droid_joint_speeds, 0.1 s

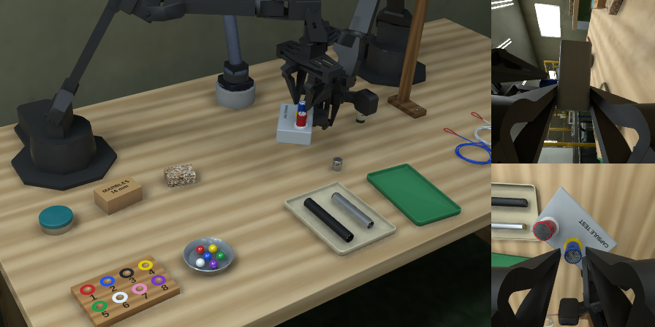R joints 57 29 59 1 91 -39, 332 -51 946, -1 2 -100, -99 -10 1, 31. L joints 63 26 121 0 -55 90, 311 -23 898, 45 -89 -3, -2 2 -100, 32. Camera 1269 -829 1597, -69 47 -55, 54 84 4

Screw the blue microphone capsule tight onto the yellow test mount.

[0.00, 0.00, 0.00, 0.00, 0.00, -2.08, 0.53, 0.00, 0.00, 0.00, 0.00, 0.00, 0.00, 0.59]
